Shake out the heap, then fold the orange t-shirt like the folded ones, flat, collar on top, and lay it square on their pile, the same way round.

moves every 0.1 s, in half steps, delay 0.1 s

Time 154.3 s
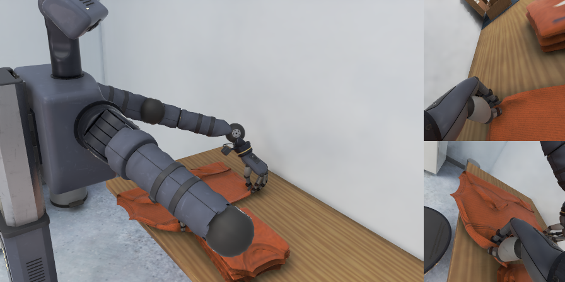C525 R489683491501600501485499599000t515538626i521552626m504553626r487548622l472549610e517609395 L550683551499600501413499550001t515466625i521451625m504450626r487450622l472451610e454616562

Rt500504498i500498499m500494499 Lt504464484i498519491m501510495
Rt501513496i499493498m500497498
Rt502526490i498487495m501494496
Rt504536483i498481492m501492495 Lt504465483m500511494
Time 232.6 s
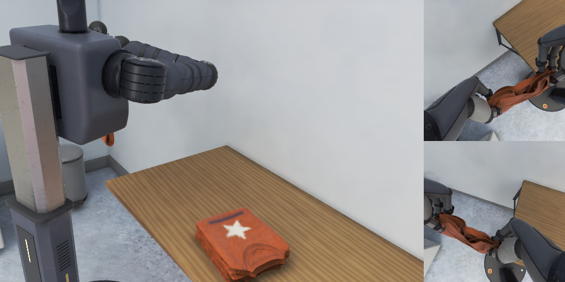C525 R412616592439579500569554548003t514533626i522551626m506552627r488547622l472549609e498578552 L394616621465583456430446454002t515467626i521450626m508450627r488453622l472451609e322588605

B500500486
B500500479
R505502503 L505500503 B499500472
B500500465
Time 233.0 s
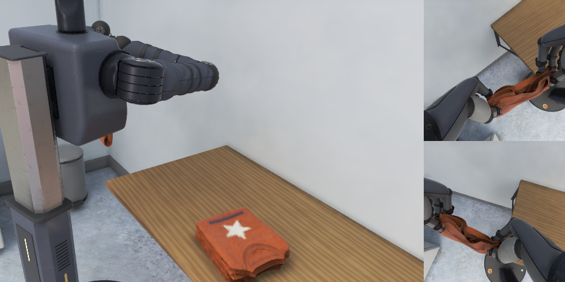C525 R417616591439579503572554544003t514533626i522551626m506552627r488547622l472549609e501578546 L399615620463583458428446457002t515467626i521450626m508450627r488453622l472451609e329588609

L502498497 B500500459
B500500453
B500500447
R503500499 B500500442
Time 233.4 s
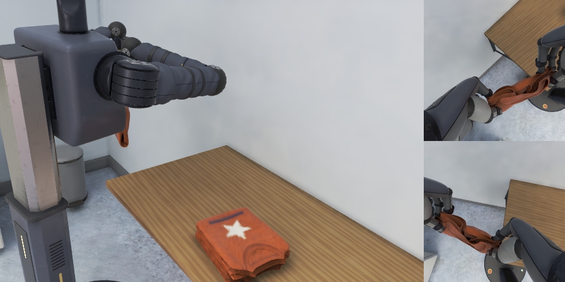C525 R429615589440579511577554535003t514533626i522551626m506552627r488547622l472549609e507578532 L416615620458583463423446467002t516467626i521450626m508450627r488453622l472451609e346588619

B500500438
B500500433
L501498498 B500500429
R501498498 B500500425
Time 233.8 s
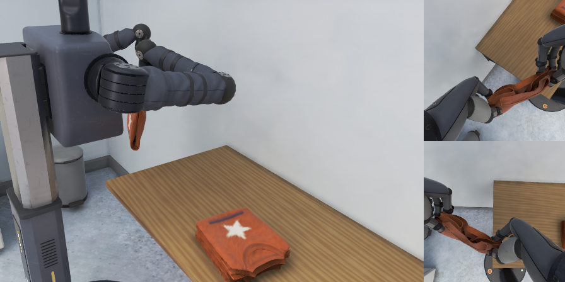C525 R447616582443579522582554519003t514533626i522551626m506552627r488547622l472549609e513578511 L440615615452583472418446482002t516467626i521450626m508450627r488453622l472451609e372588628

L501500498 B500500422
L501500498 B500500419
B500500417
Lt503462482 B500500416
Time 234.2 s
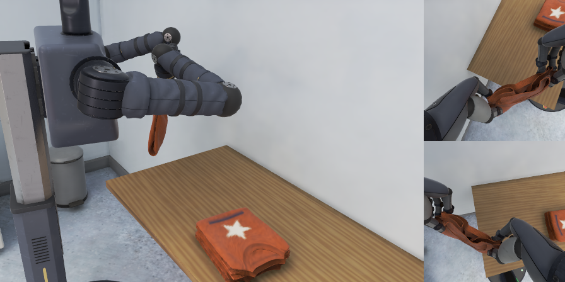C525 R467615570450579535584554500003t513534625i522551626m506552627r488547622l472549609e514578485 L468615604446583484416446502002t516467626i521450626m508450627r488453622l472451609e405588632

B500500415
B500500415
B500500415
B500500415
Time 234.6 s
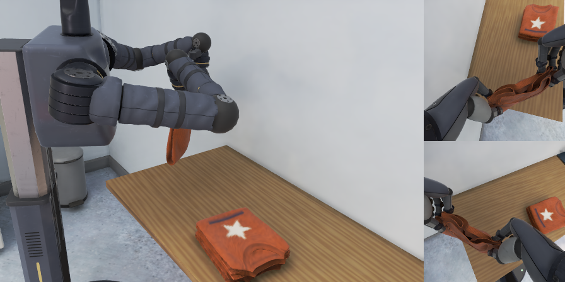C525 R484615552460579547581554478003t512534625i522551626m506552627r488547622l472549609e508578457 L493615584444583498419446524002t517467626i521450626m508450627r488453622l472451609e440588628

B500500416
B500500419
B500500422
B500500425
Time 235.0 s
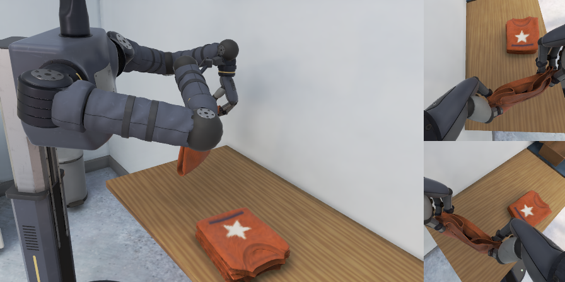C525 R495615531473579555574554459003t512534625i522550626m507553628r488547622l472549609e495578433 L513615560445583512428446543002t517467626i521450626m508451627r488453622l472451609e471588615

B500500428
Rt508537483 B500500432
B500500436
B500500442
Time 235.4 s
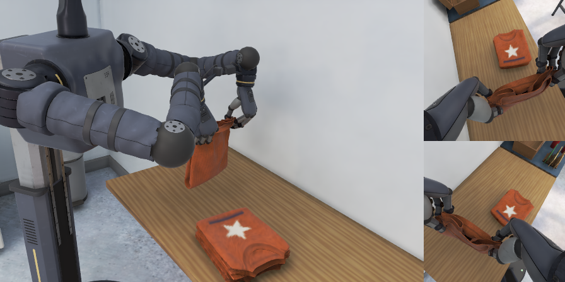C525 R501615511485579560563554444003t511534625i522550626m507553628r488548622l472549609e481578416 L524615535449583523438446557002t518467626i521450626m508451627r488453622l472451609e495588599

B500500447
R499500502 B500500453
L499500502 B500500458
B500501465
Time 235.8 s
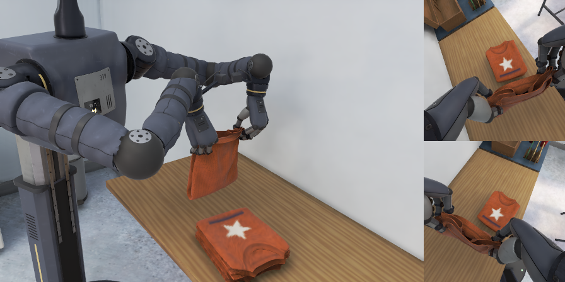C525 R502615496495579561554554435002t511534625i522550626m507553628r488548622l472549609e469578406 L529615516453583531448446566002t518467626i521450626m508451627r488453622l472451609e509588585

L499498502 B500501471
B500501478
B500501485
R501500503 L500500504 B500501492
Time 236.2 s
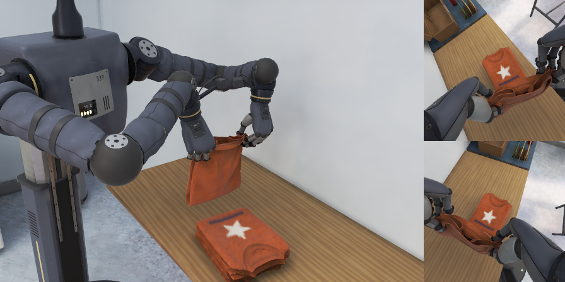C525 R502615488500579561548554431002t510534625i522550626m507553628r488548622l472549609e462578402 L530615506456583535453446570002t518467626i521450626m508451627r488453622l472451609e515588578

hold
R499498502 L499500502
hold
hold
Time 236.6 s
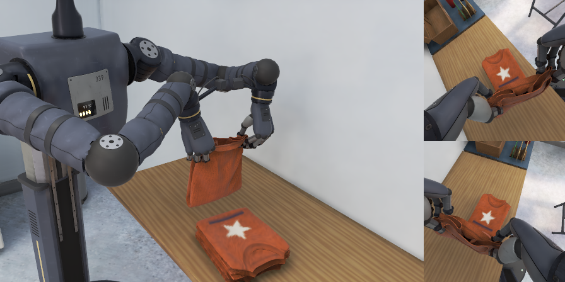C525 R502615487500579561548554430002t510534625i522550626m507553628r488548622l472549609e462578402 L530615506456583535454446570002t518467626i521450626m508451627r488453622l472451609e515588577

R498500499
hold
hold
B500500500
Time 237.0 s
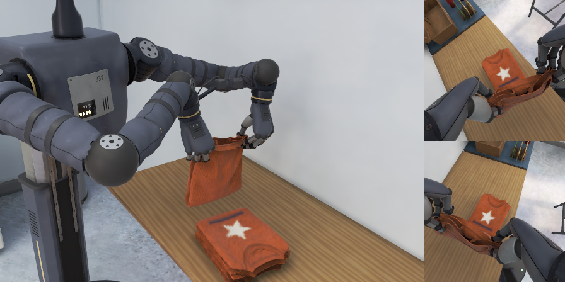C525 R502615487500579561548554430002t510534625i522550626m507553628r488548622l472549609e462578402 L530615506456583535454446570002t518467626i521450626m508451627r488453622l472451609e515588577

hold
hold
hold
hold
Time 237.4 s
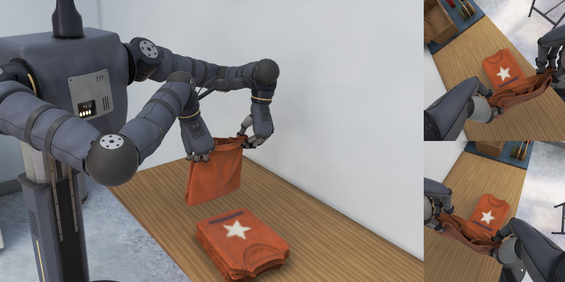C525 R502615487500579561548554430002t510534625i522550626m507553628r488548622l472549609e462578402 L530615506456583535454446570002t518467626i521450626m508451627r488453622l472451609e515588577

hold
hold
hold
hold
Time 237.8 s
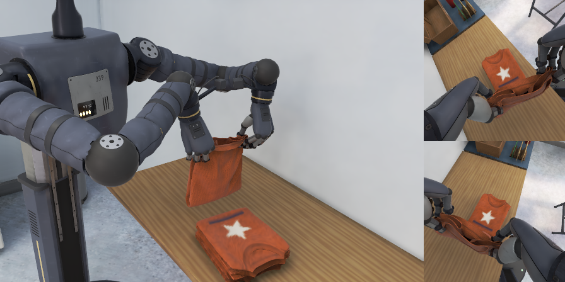C525 R502615487500579561548554430002t510534625i522550626m507553628r488548622l472549609e462578402 L530615506456583535454446570002t518467626i521450626m508451627r488453622l472451609e515588577

hold
R504508493e498494495 L506508494
R511516485e494492485 L511518485
R517524477 L518524476500502500500
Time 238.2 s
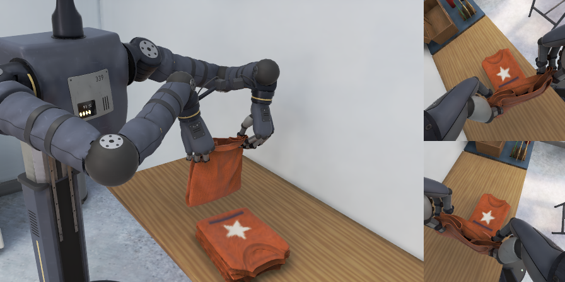C525 R502617487500579561548554430002t510534625i522550626m507553628r488548622l472549609e461577400 L531616505456583535454446570002t518467626i521450626m508451627r488453622l472451609e516589576

R520528472500502500500 L521528470
R519530470 L522532469500502500500
R519530470 L522530469500502500500
R520528468 L522528469
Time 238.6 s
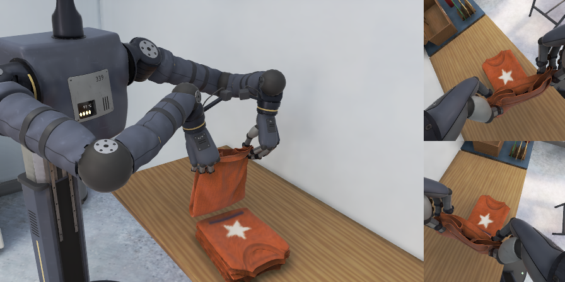C525 R507623481501579561547554430002t510534625i522550626m507553628r488548622l472549609e459580397 L535623499456582536455446571002t518467626i521450626m508451627r488453622l472451609e518593569

R521528466501502498500 L523526467500502500500
R521526466 L522526464
R522526464 L522526464
R522526464 L521526466
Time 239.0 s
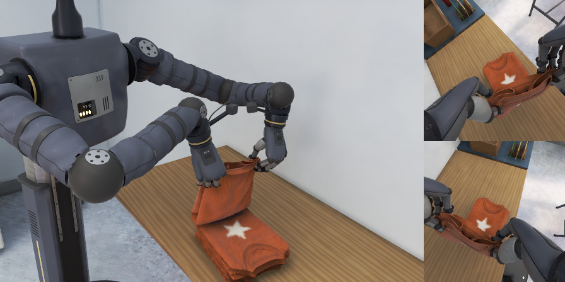C525 R511629473502579562547554430002t510534625i522550626m507553628r488548622l472549609e456583393 L540629492456582536456445571002t518467626i521450626m508451627r488453622l472451609e520597561

R521526466 L521526466
R518528467e489504487 L520528468
R518528467 L520530468499500497500
R520530468 L520530468
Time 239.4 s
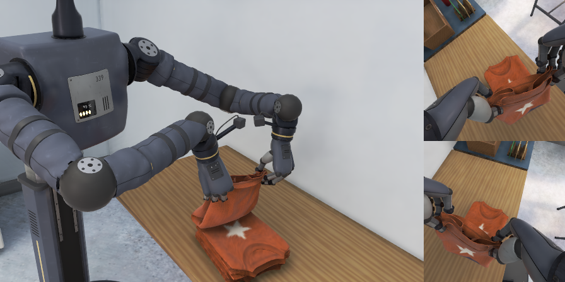C525 R516635466501579562547554430002t510534625i522550626m507553628r488548622l472549609e453585390 L545635484456582536456445571002t518467626i521450626m508451627r488453622l472451609e522599553

R519532470498500499500 L519530470498500499500
R518532471 L518532471
R518532471 L516534472498500499500
R514528476498500499500 L513528477
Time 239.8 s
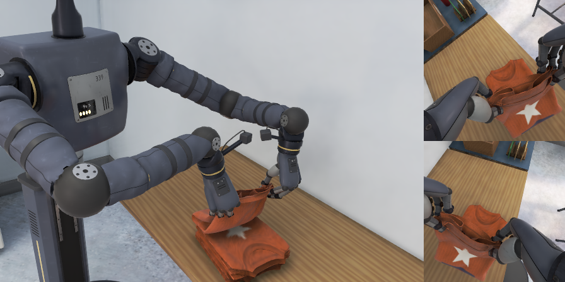C525 R520642459502579561547553430002t510534625i522550626m507553628r488548622l472549609e451588389 L549642478457583536456446572002t518467626i521450626m508451627r488453622l472451609e522602546

R510520483 L509518484499500497500
R504510493 L505510491
hold
hold
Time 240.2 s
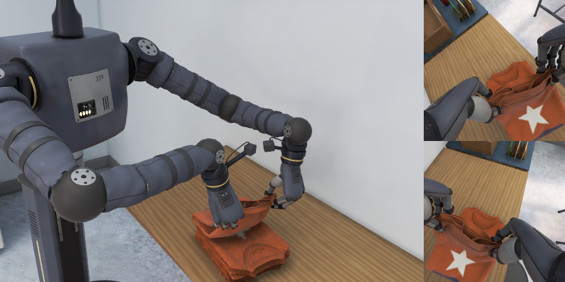C525 R522646456502580561547553429002t510534625i522550626m507553628r488548622l472549609e451589389 L551646475458583535455447572002t518467626i521450626m508451627r488453622l472451609e522602544

hold
hold
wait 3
R504504493 L504504493
R509510484 L509510484
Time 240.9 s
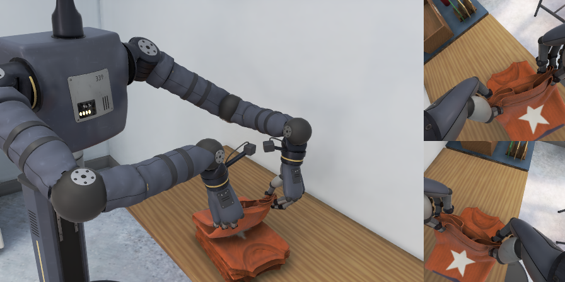C525 R522646456502580560547553429002t510534625i522550626m507553628r488548622l472549609e451589389 L551646475458584535455447572002t518467626i521450626m508451627r488453622l472451609e522603543

R514518476 L513516477
R516522475 L517522473
R516524475 L516524475
R515526477 L515526477
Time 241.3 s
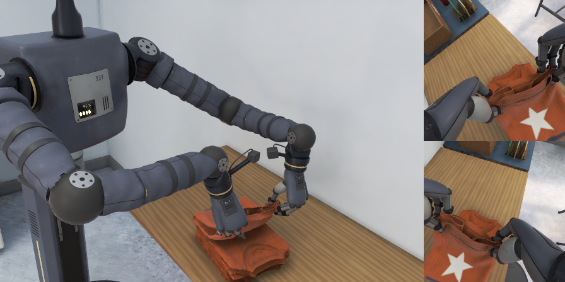C525 R525650451502580561547553429002t510534625i522550626m507553628r488548622l472549609e450591389 L554650470457583535455447572002t518467626i521450626m508451627r488453622l472451609e522603537

R514530478e499506502 L514528478
R512532479 L512530479
R510532483 L510532483
R507534488 L507534488
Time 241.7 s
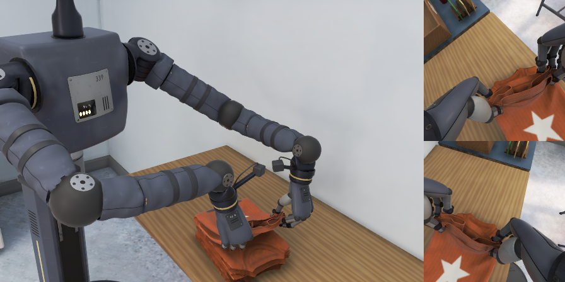C525 R528656447502580561547553429002t510534625i522550626m507553628r488548622l472549609e449593390 L557656465457583535455447572002t518467626i521450626m508451627r488453622l472451609e522604530

R504536493 L504536493
R502536497 L502538497
R501530498 L503532499
R501524498 L501522498
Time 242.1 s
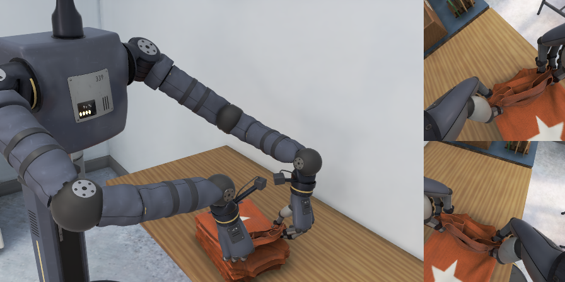C525 R529664445502579561547553430002t510534625i522550626m507553628r488548622l472549609e449597392 L558664464457583535455447572002t518467626i521450626m508451627r488453622l472451609e521606527

L499512497
R498504499
L499502502
hold
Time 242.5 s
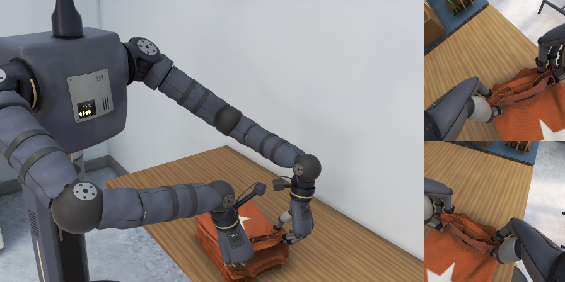C525 R529666445502580561547553429002t510534625i522550626m507553628r488548622l472549609e449598392 L558666463458584535455447572002t518467626i521449626m508451627r488453622l472451609e520607527

hold
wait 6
R502498501t508533485i498484492m498487492r500501500l500501500 L500498500t501466485i499516492m497510494r500498500l500498500
Rt506518493i499496497m498497496r499507500l499507501 L501496498t499481493i500504498m496500497r499493500l499495500
R501498498t505500498i500511500m498510499r500516500l499517501 Lt497499498i501490500m496487499r499480502l499484501
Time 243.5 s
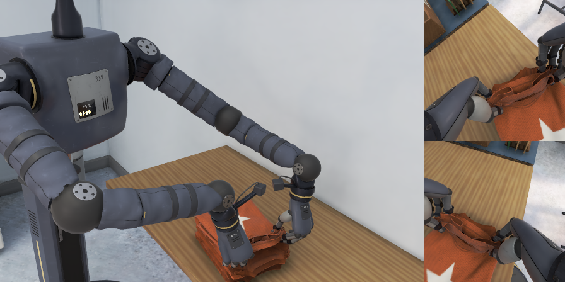C525 R529666445502580561547553429003t510535625i520552626m504554628r488549622l472551609e449598392 L558666463458583535455447572002t518466625i519448626m507450626r488451622l472449609e520607527

R501496498t505492500i501514501m500509498r500514500l500518500 L502498497t497507499i501486500m498487500r500486500l500482500
R502494497t505490501i500516500m500512499r501508499 L502496497t497509499i501487499m499485499l501487500
R502494497t503490501i500510499m500507499r500507500l501506499 L502494497t498509500i500490499m499491499r501495499l501494499
R502496497t501497500i500503499m500504499 L502494497t499503500i500497499m499496499l500498500
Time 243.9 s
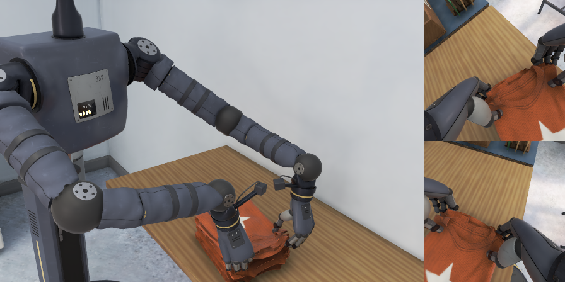C525 R530665444502580561547553429026t516527625i521568626m504566626r488563621l472568609e449597392 L558665463458583535455447572025t515473624i521433625m504433625r488436622l472432609e521606526

R505494496i500498500 L503494495t500499500
R508494490t499502500m500499500 L508494490i500501500m500501500l500499500
R510494483 L511496485
R512496479 L513496480
